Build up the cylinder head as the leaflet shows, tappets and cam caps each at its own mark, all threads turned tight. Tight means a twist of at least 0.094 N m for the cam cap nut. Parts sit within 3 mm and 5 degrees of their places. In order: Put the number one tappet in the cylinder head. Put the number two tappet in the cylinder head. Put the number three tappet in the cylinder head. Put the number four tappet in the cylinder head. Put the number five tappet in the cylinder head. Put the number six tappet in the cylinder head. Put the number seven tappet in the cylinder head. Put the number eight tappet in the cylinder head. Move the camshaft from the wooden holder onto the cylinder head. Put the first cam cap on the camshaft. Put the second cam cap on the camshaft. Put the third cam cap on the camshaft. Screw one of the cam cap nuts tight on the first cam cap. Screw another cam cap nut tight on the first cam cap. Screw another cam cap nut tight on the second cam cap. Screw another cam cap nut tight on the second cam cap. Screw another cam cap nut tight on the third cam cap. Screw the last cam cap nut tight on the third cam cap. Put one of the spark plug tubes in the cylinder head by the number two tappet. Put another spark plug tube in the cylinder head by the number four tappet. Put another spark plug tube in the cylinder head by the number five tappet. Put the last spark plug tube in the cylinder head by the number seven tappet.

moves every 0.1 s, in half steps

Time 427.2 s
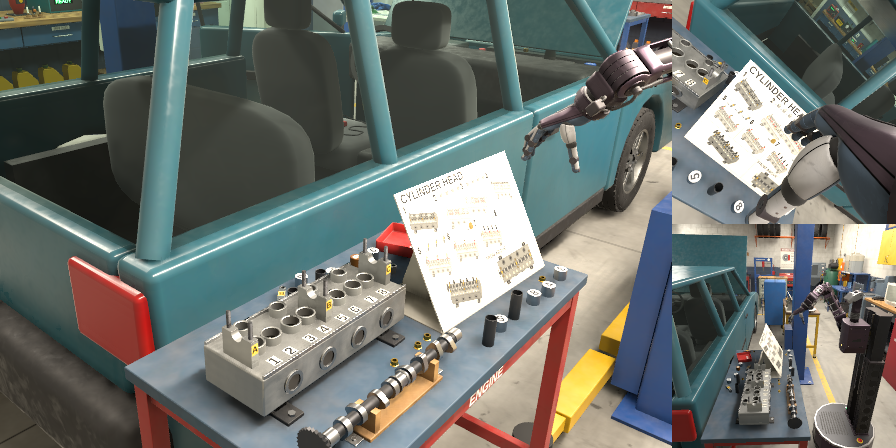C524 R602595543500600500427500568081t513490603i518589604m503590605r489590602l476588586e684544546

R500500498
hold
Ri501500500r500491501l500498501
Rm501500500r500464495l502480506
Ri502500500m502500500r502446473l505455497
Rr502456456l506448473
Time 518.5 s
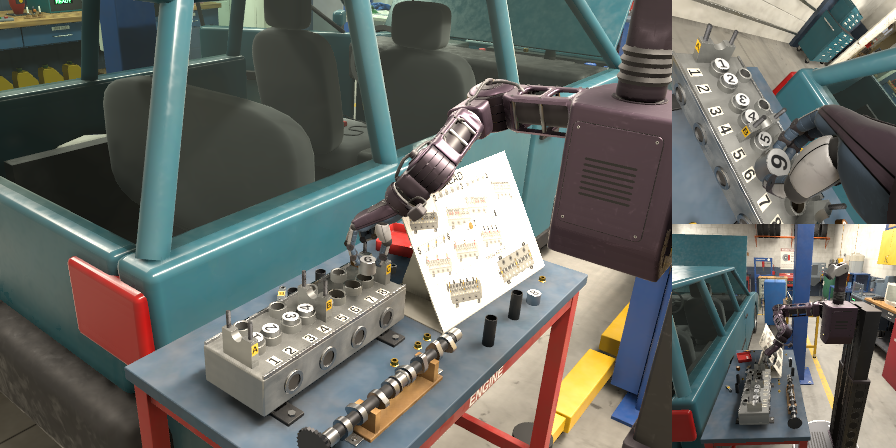C524 R517632511500600500403500526023t513520604i520557605m505556605r491535547l482535543e576574562

hold
hold
hold
hold
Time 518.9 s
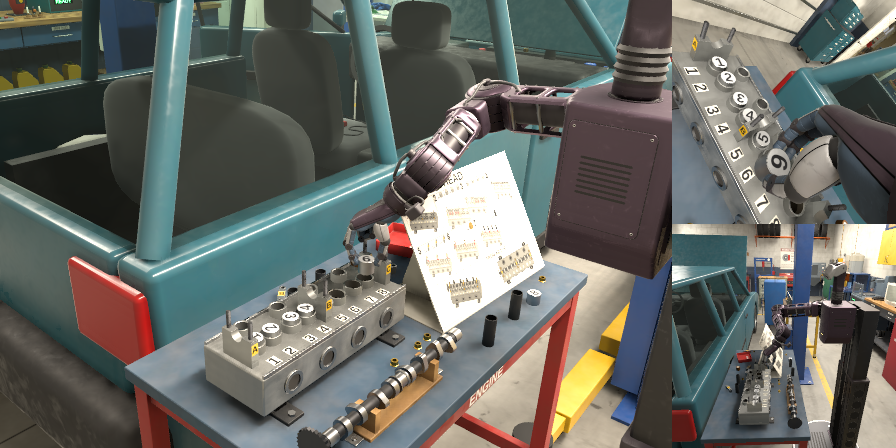C524 R516632512500600500403500526023t513520604i520557605m505556605r491535547l482535543e576574562

hold
hold
hold
R484514514e498492500
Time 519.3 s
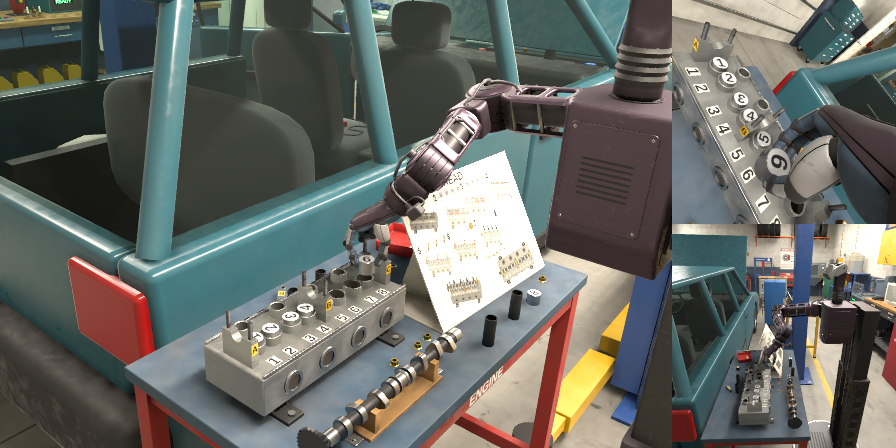C524 R516632512500600500403500526023t513520604i520557605m505556605r491535547l482535543e576574562

R468530527
R447548545
R441558551
R447560545
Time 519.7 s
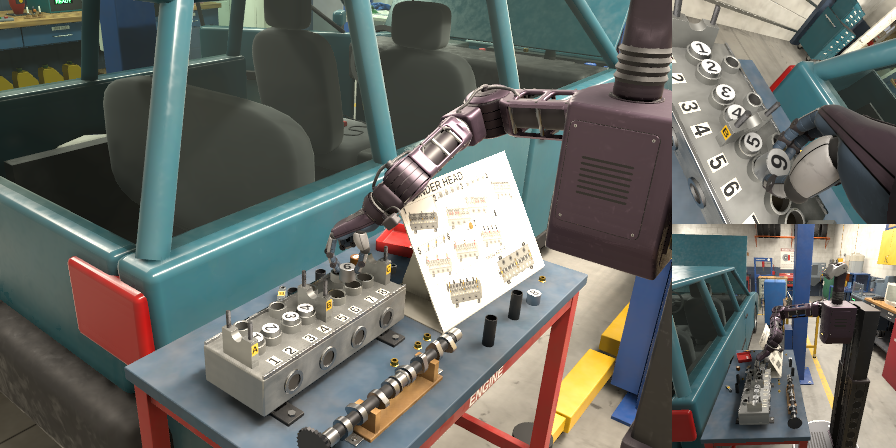C524 R506642521501600500403501526023t513520604i520557605m505556605r491535547l482535543e576577561

R465554531
R484534514e494516492
R494514504
hold
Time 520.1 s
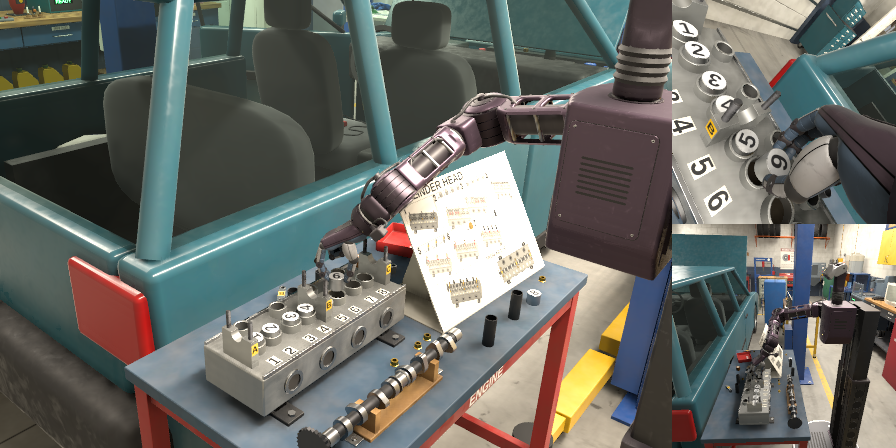C524 R503648524500600500403500526023t513520604i520557605m505556605r491535547l482535543e575580559

hold
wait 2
R502508498500500502500
R502516498
R502520498
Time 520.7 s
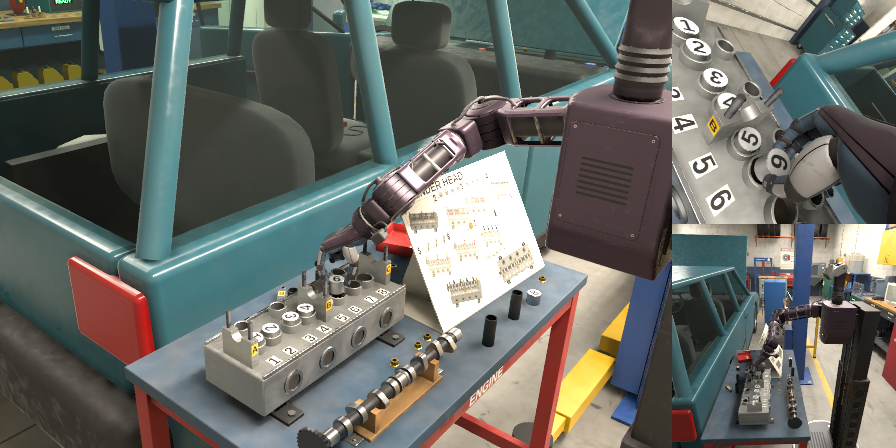C524 R503650524500600500403500526023t513520604i520557605m505556605r491535547l482535543e575582559

R500520498
R500520496
R500520496
R500514498
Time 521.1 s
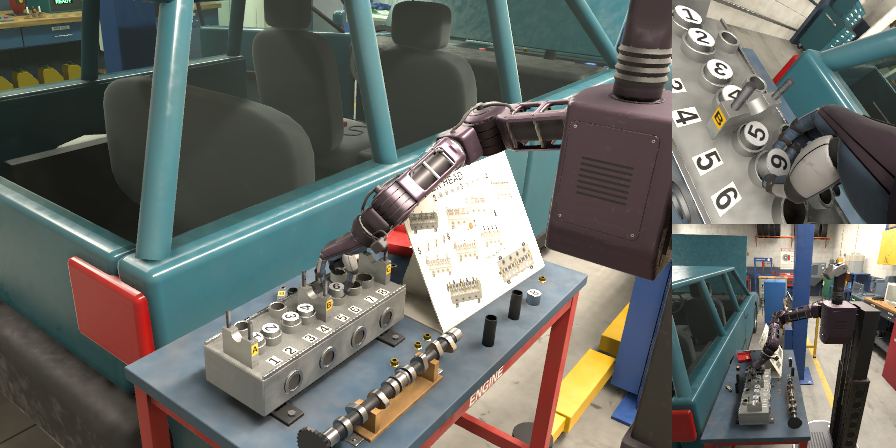C524 R503654524500600500403500526023t513520604i520557605m505555605r491535547l482535543e575584558

hold
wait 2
Rt500507499i499496499m500496499
Rt500499500i500499500m500499500
Rt500498500i500502500m500502500
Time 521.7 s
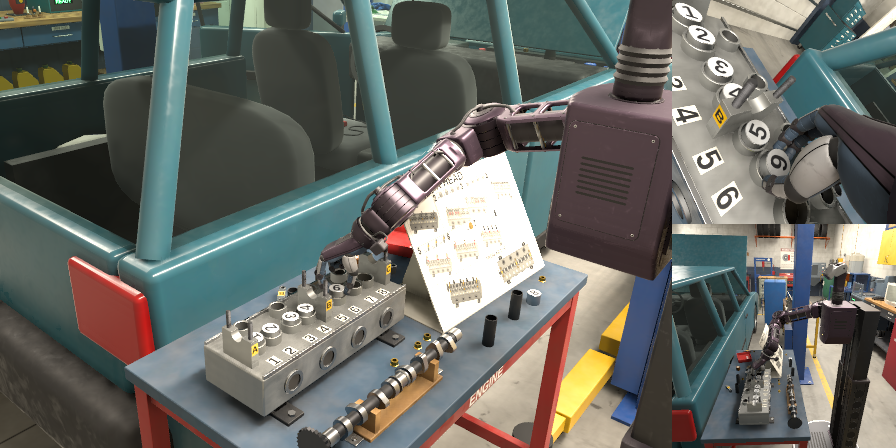C524 R503654524499600500403499526025t513519605i520557605m505556605r491535547l482535543e575585558

Rt500496500i500505500m500504500
Rt500492500i500509500m500511500r500500501l500500501
Rt500493500i500508500r500499505l500499503
Rt500496500i500505500r500499504
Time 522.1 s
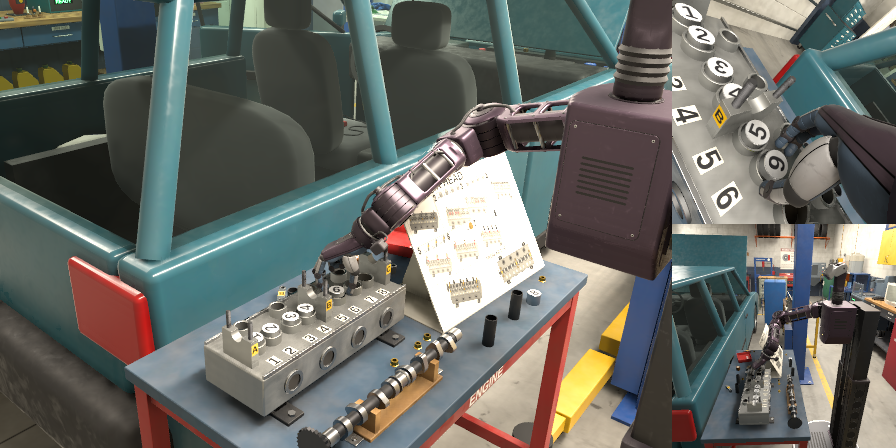C524 R503654524499600500403499526040t513512605i520565605m505565606r491535548l482535544e575585558

Rl501498504
Rr501499503l500500503
Rt500501500
Rr500499503l500500501
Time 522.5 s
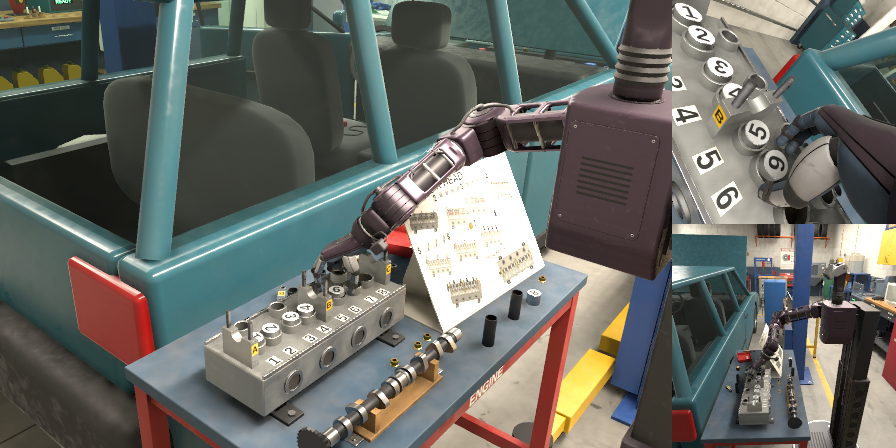C524 R503654524499600500403499526043t513511604i520567605m505567606r492534552l482534548e575585558

Rr500500503l501499502
R502484496
R504458494
R514430490500492500500e508450520
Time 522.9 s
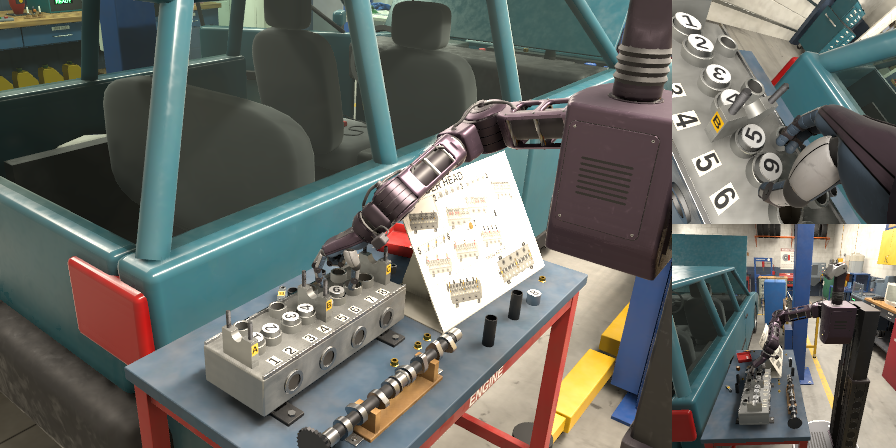C524 R503649523499600500403499526042t513512604i520567605m505567606r492533556l482533550e575583559

R530410482500476500500e521430532
R540410477500466500500e529428534
R538424477500468500500e526438526
R526450482500478500500e516460514
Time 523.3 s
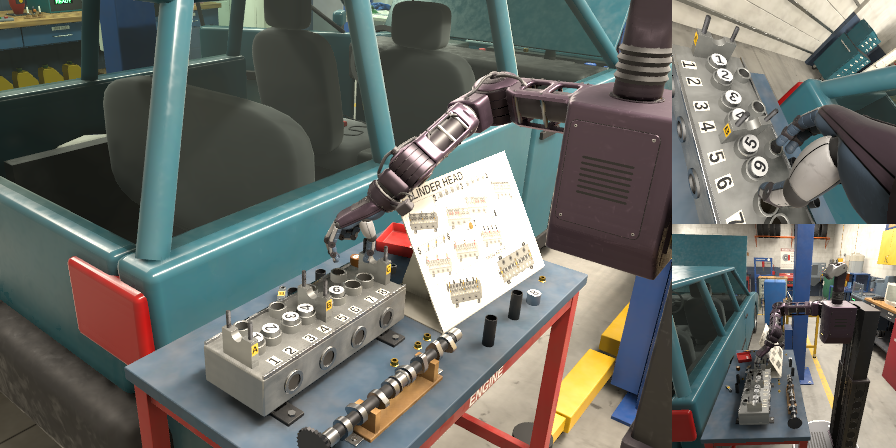C524 R510634520499600500400499508042t513512604i520567605m505567606r492533556l482533550e580571564

R512476490
R504492496
hold
hold
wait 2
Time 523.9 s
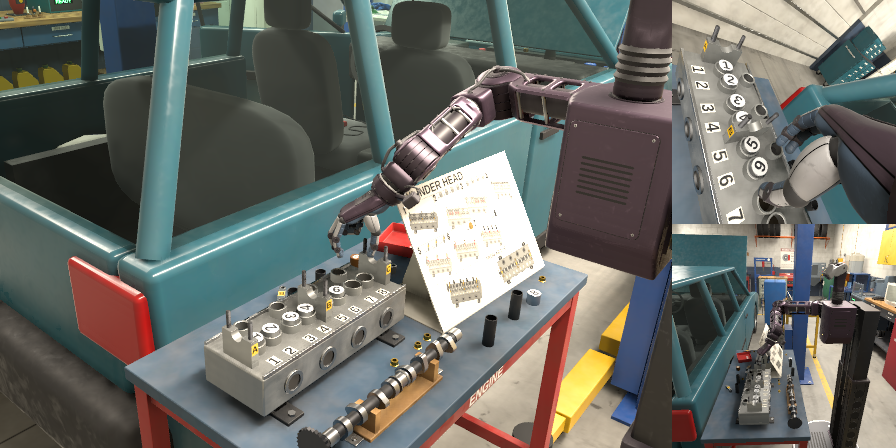C524 R511632520499600500400499505042t513512604i520567605m505567606r492533556l482533550e581569565

B505496500
B513490500
B524481500
R498502506 B533474499
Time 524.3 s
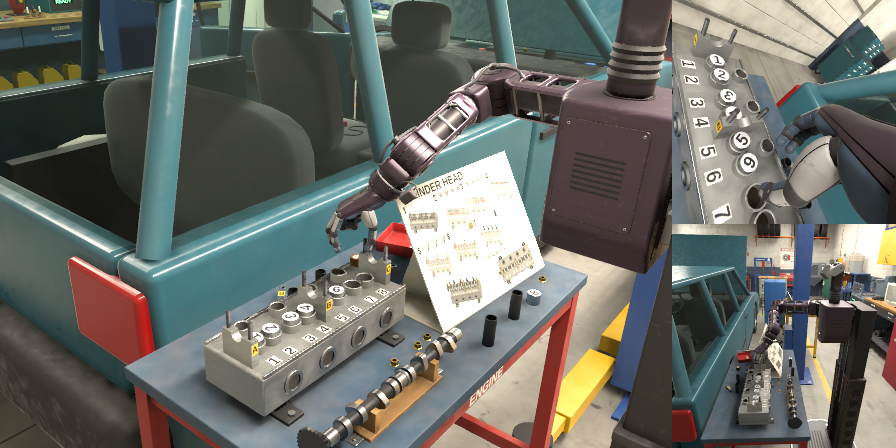C524 R510632526499600500400499505042t513512604i520567605m505567606r492533556l482533550e580569571

B541468499
B546463499
B551460499
B554457499
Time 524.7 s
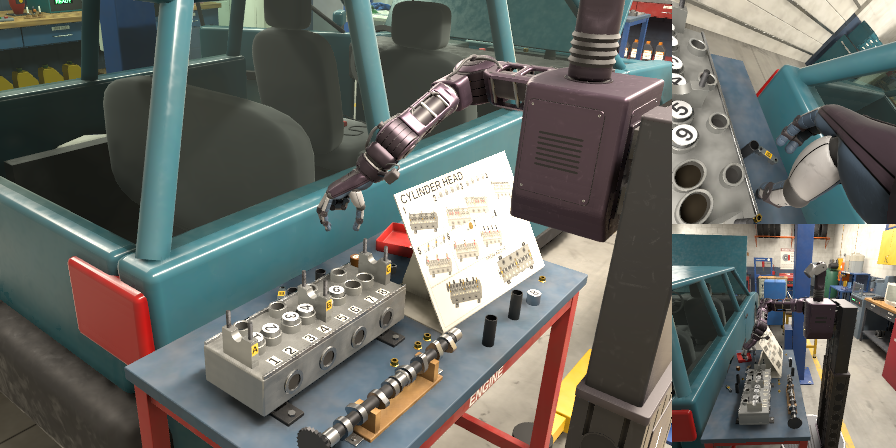C524 R505632552499600500400499505042t513512604i520567605m505567606r492533556l482533550e575569594

B555457499
B553458500
B551461499
B546464499
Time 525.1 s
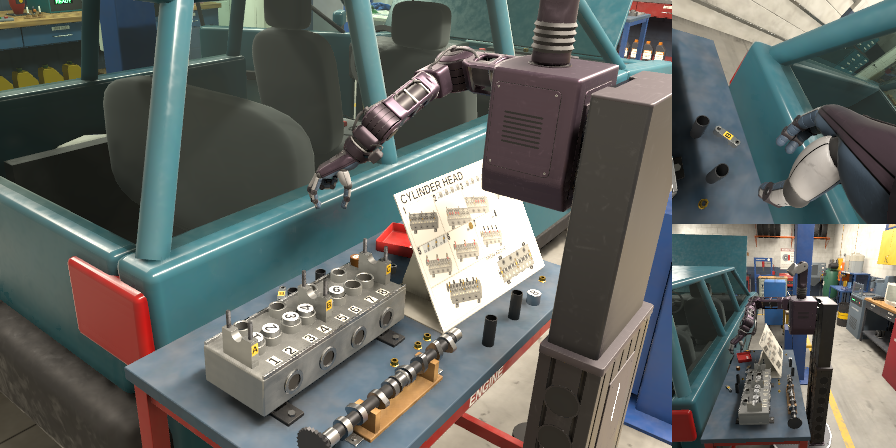C524 R500632577499600499400499505042t513512604i520567605m505567606r492533556l482533550e570569622

B538470499
B531475500
B522483500
B512490500
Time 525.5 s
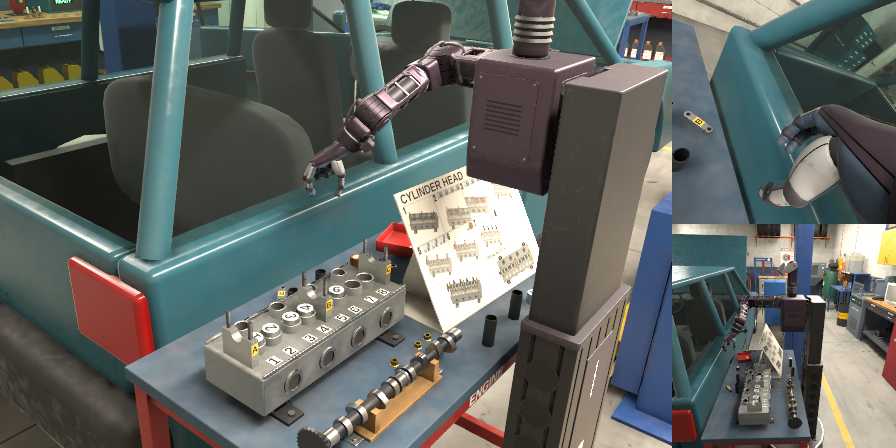C524 R497632593499600499400499505042t513512604i520567605m505567606r492533556l482533550e566569638

hold
hold
hold
hold
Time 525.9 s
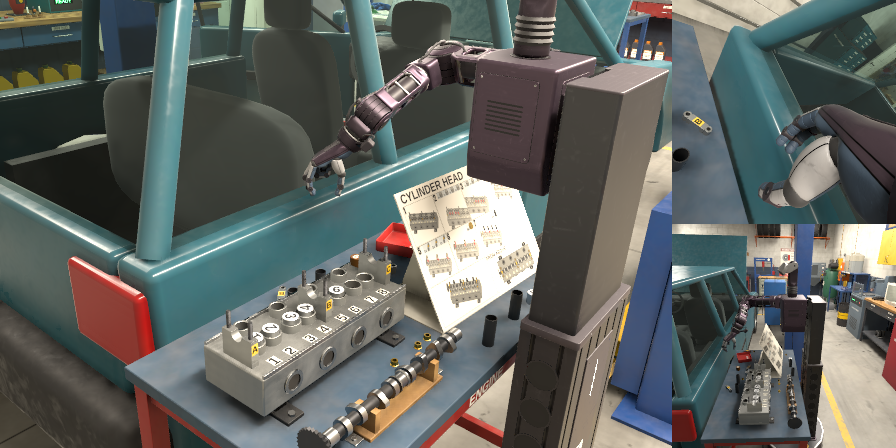C524 R497632594499600500400499505042t513512604i520567605m505567606r492533556l482533550e566569639

hold
hold
hold
hold
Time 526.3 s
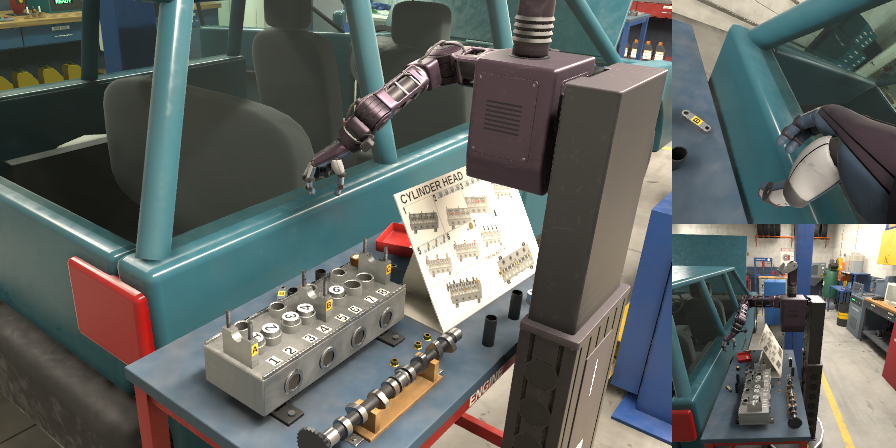C524 R496632594499600500400499505042t513512604i520567605m505567606r492533556l482533550e566569640

R514522488500488500500
R530546480500476500500
R546572471500462500500
R555586465502454500500
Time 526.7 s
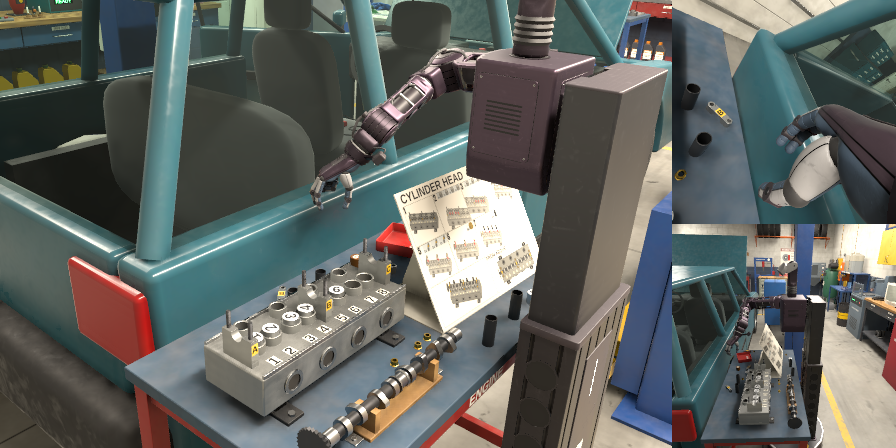C524 R502641591499600500401499488042t513512604i520567605m505567606r492533556l482533550e569573641

R559594461502450500500e518546502
R559594461500450498500
R561594461500448498500
R557592463500452498500
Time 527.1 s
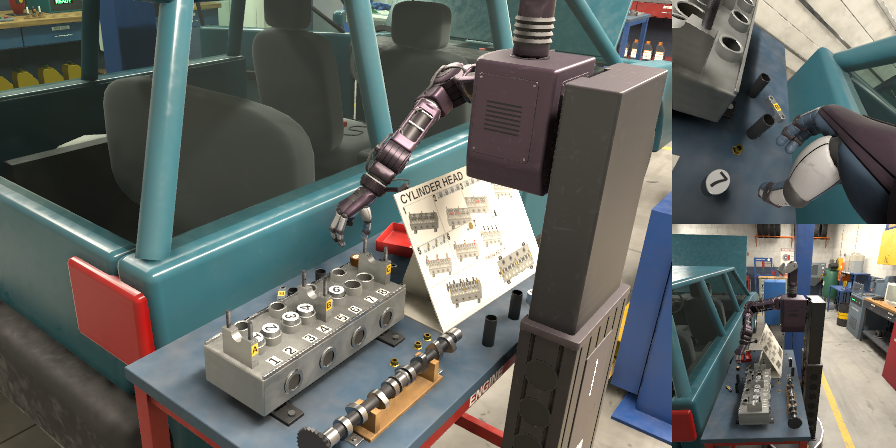C524 R514660584500600500410500456042t513512604i520567605m505567606r492533556l482533550e571582640

R544584471500462500500
R530570478500474500500
R516542488
hold
